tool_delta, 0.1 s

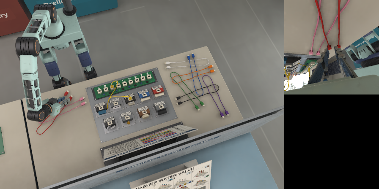R -429 1502 551, 28 76 58, -91 0 42, 24. Base. Camera 1550, 3 93 37, 100 -3 0

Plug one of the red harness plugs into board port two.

R491503503484500482500 B500500500
